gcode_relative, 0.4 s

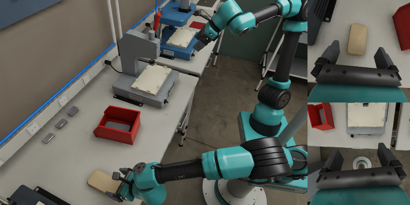R 514 -188 408, 58 -3 -81, -7 -100 -2, 94. L 786 437 99, 82 -22 -53, -26 -97 0, 94. Camera 585 726 910, 11 -68 -72, -99 -16 0

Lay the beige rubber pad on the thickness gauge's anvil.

T1 G91 G1 X-4.5 Y-3.9 Z2.0 A0.0 B0.0 C0.0 S94.0
T2 G91 G1 X1.0 Y-0.9 Z-1.1
